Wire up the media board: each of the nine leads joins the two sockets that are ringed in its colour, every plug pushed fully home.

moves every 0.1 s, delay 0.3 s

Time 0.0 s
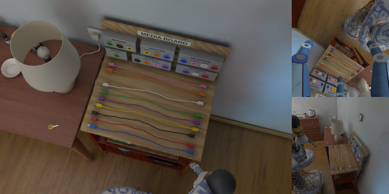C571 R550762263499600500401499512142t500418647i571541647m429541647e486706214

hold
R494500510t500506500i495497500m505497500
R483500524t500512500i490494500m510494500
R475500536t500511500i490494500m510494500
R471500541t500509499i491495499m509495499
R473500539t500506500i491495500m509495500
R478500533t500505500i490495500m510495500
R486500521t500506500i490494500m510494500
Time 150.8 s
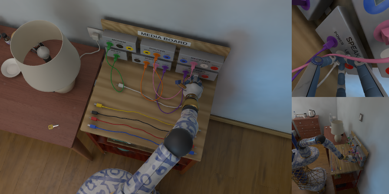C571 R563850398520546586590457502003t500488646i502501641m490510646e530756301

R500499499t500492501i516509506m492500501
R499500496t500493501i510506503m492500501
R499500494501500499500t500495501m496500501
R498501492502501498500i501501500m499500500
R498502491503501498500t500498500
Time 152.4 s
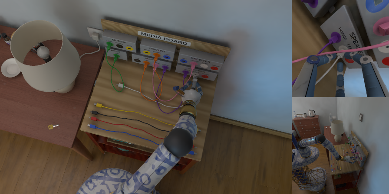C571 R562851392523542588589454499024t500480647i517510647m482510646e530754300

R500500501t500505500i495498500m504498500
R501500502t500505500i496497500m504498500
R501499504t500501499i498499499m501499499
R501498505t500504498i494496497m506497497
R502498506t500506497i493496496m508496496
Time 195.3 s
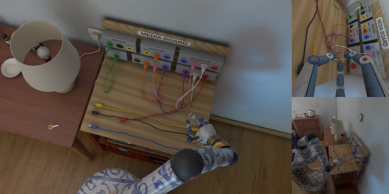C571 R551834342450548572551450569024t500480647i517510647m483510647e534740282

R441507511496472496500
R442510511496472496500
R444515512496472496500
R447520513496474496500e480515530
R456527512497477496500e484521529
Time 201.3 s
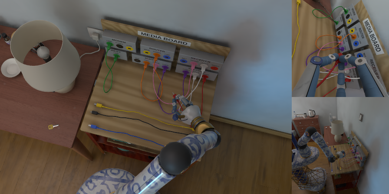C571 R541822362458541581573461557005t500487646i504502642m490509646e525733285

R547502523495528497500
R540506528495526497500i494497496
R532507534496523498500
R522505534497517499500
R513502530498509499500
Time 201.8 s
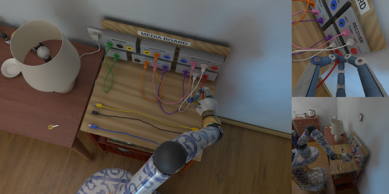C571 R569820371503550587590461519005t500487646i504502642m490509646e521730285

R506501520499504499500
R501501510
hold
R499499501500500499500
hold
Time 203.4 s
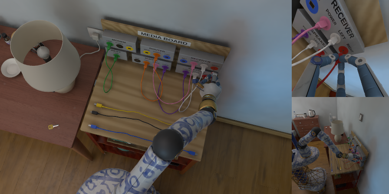C571 R579822388525543587590457496005t500487646i504502642m490509646e520738296

R501499504
hold
hold
R500500502
hold
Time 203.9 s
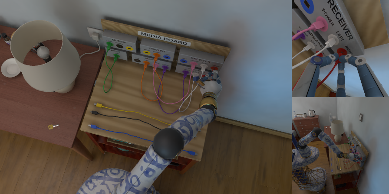C571 R580823391525543587590458495005t500487646i504503642m490509646e521740297

hold
R501500504
R502500506
R502501507i496498498m515486489
R502501506
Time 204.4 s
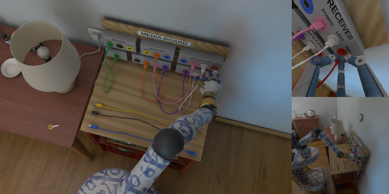C571 R580822391525543587590458495005t500487646i504502642m489509646e521740297

R501500506
R501501507
hold
hold
hold
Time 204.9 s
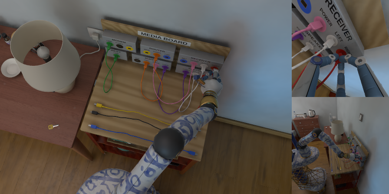C571 R580822392525543587590457495005t500487646i504502642m489509646e521741297

R500500502t500509495i497499499m512490492
R500500499t500503499i499500500m504496498
R500500499t500499500i501500500m499500500
R500500499t500499500i501501500m499500500
R500500497500499499500t500499500i502501500m499500500
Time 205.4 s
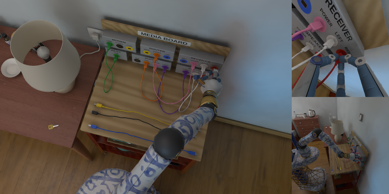C571 R580823392525543587590458495005t500487646i504502642m489509646e521741297

R499500494t500498500i503502500m498501500
R498500493500499499500t500497499i503502500m497501499
R498500493501499498500t500497499
R499501493501499498500t500498500i506503502m498500500
R499501493500499498500i507504503m498500501
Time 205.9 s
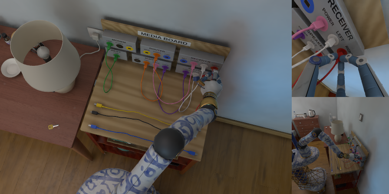C571 R580823391524543587590457496011t500484646i506504642m487510646e521740297

R499500496500499499500t500499501i508504504
Ri506503503
Ri504502502
Rm499499500
Rt500502500i499499500m501498500
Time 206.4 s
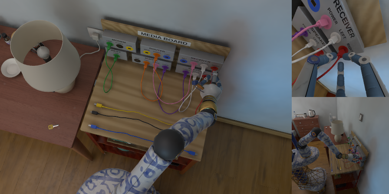C571 R579823388524541588589454497021t500481646i514508645m484511646e521739296

R501501500t500505500i496498500m504497500
R501502501
Rt500505500i496498500m504498500
R500500501500499499500t500505500i496498500m504498500
Rt500505500i496498500m504498500
R501500502500500500500t500502500i498499500m502499500
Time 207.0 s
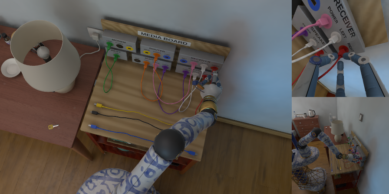C571 R579824388524542588589454497015t500485646i513508646m486508647e521739296

R501499504t500502499i497498498m504498498
R501499506t500504498i495497497m505497497
R501499506
R502499507m505497498
R502499509t500505498i496498499
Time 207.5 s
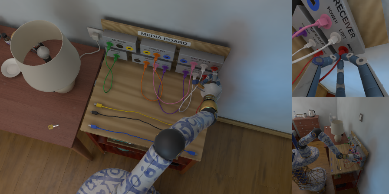C571 R580823389524541588589454498006t500489646i509505646m490506646e522740296

R502500511i497498499m507496497
R503500513
R503500515t500506498i497497498
R503500513
R504500515
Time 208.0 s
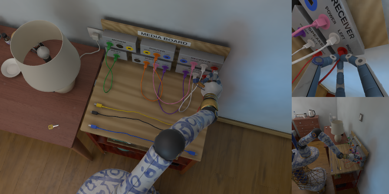C571 R580823390524542588589454498004t500489646i506504645m490505646e522741297

hold
R504501515
hold
hold
R502501510t500503499i499499500m504499499
R501501505t500501500i499500500m501500500
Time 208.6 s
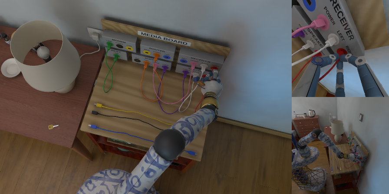C571 R580823391523543587589454499004t500488646i506504644m489504646e522742297

R500501501t500499500i501500500m499500500
R499501497t500498500i502501500m498501500
R499500496t500497500i503501500m498501500
R499498494t500496500i503501500m497501500
R498493492t500494500i507504501m495503500
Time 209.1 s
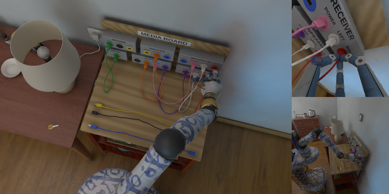C571 R580823391523542588589454498006t500487646i506504645m488505646e522741297

R497489490i507504501m496504500
R496487488i507504502
R496488486
R496490484
R496492484
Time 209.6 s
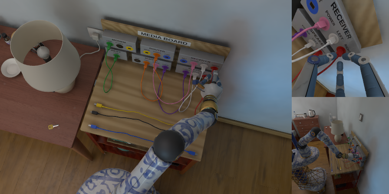C571 R579820387524541588589454498020t500481646i514508645m484508646e521737294

R497496489
Re496498500
hold
hold
R484499490501498500500i501501500
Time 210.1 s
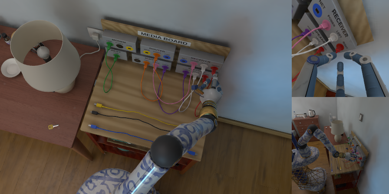C571 R577816380524541588589454498023t500480646i516510646m483510646e519732289

R466499480502496499500
R453500478504492498500
R448504481506487497500
R446507485508483498500
R445509488508482498500
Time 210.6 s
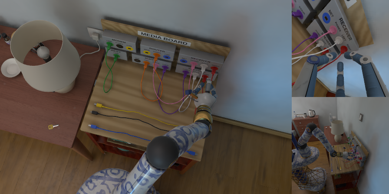C571 R568816374521539590588453500024t500480646i517510646m483510646e516729288

R445511490507481498500
R444512491506481499500
R445514491505481500500
R445516491503480500500e505512514
R446517490501480500500e502511515
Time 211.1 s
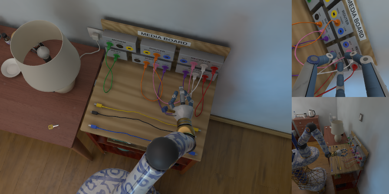C571 R542819368498528596584448517024t500480646i517510646m483510646e516728287

R446518490499480500500
R447518489497481499500
R446517488495480498500
R445515488493480496500
R445514489491480495500
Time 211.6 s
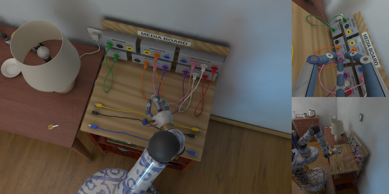C571 R509828362463525589572447545024t500480646i517510646m483510646e517733293

R445513490489481494500
R446513491489481493500
R446515492489481491500
R448518494489481490500
R456523496490483490500
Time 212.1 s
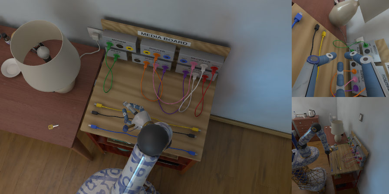C571 R480836355438541567547451574024t500480646i517510646m483510646e509732298

R467527496491487491500
R480526498494492494500
R491521499497496497500
R497512499499498499500
hold
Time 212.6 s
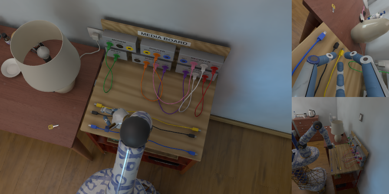C571 R458847352431560540517460590024t500480646i517510646m483510646e495732304

R500500500
R501500500
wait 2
R490502504500499500500
R481505509500497500500
R476506512501496499500
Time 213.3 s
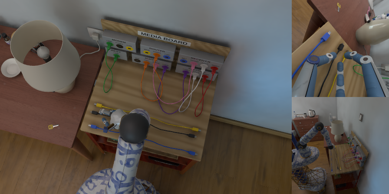C571 R455853351431563535512462592024t500480646i517510646m483510646e494736308

R477506511501497500500
R483508508500498500500
R489509505e492509508
R494509503
R497508501
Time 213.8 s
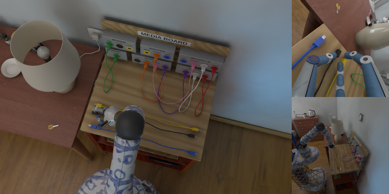C571 R447856355430563533508461592024t500480646i517510646m483510646e490739311

R500507500
R500506500
R500503500
hold
Rt500499501
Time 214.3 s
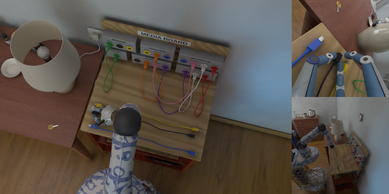C571 R443861357429563532507461592024t500480646i517510646m483510646e488743315

hold
Rt500501501i498498500m502499500
R500501500t500504500i496497500m504498500
Rt500504500
R500501500t500502499i497499499m502499499
R500501500t500505498i493496496m508495496
Rt500508496i489494493m512492493
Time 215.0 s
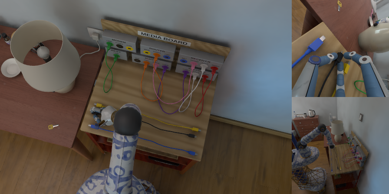C571 R443861357429563532507461592018t500484646i515509647m485509647e488744315

Rt500504498i495497497m506495496
Rm503495498
Rt500504498m503494497
R501499500i501501501m503494498
R502492500
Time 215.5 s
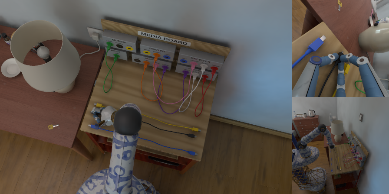C571 R443862357429563532507461592009t500486645i507504642m488509645e488744315

R504484499501501500500
R508478500501506501500t500503499
R514476503501512502500
R521480508502519503500t500504498m504494497
R526486512504524503500
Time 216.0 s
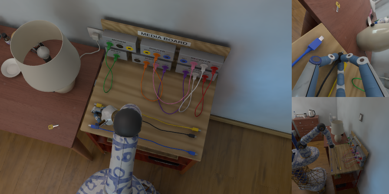C571 R445857357430563534508461591010t500486645i508505643m487509646e489741313

R528491515504526503500t500506498i499499500m505494497
R528493518504527503500t500507497i497498499m507493496
R527493520503527503500t500509496i496497497m508492495e491498500
R525493522503528502500t500509496i495497497m510491494e486498501
R523491525503528501500t500511495i495497497m511489493e483497500
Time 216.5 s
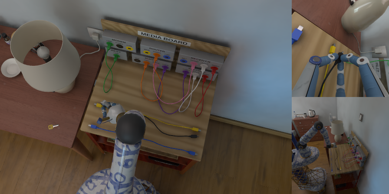C571 R457849363445557561544458579010t500486646i507505643m487508645e491734307

R521490526502528501500t500512494i494497497m513488492
R519488527501528501500i495497497
R518486527501529501500i496497498m513488491
R519486526501529501500
R520488525500528501500
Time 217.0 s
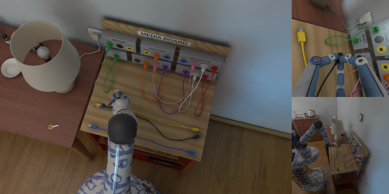C571 R471844377480553583578457546006t500487646i504503641m488508646e485733307

R520494525500525501500
R518501527500521501500
R515511529500515501500
R511519531500508501500
R508520531500503500500i497498498m513487491
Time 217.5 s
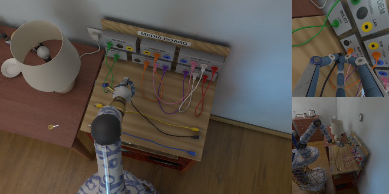C571 R483839390520552583591459504006t500487646i503502641m488508646e473731306

R507518530
R506512525
R504508519
R502504511
R500501504t500508496i502501501m507489494
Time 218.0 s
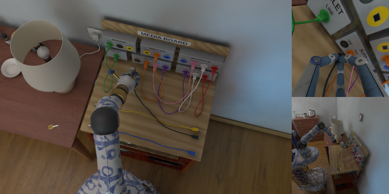C571 R488847404529553580591460494006t500487646i503502641m488508646e470743315

hold
hold
hold
R501500503498500501500t500505497i502501501m504493497
R501500506497500501500
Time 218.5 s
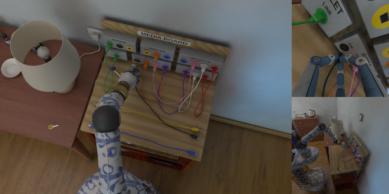C571 R490850409528553580591459494007t500486646i505503642m487508646e471747318

R502499508496500501500i502501501
R502500507496500501500
R502499507
R502500507
R501500507
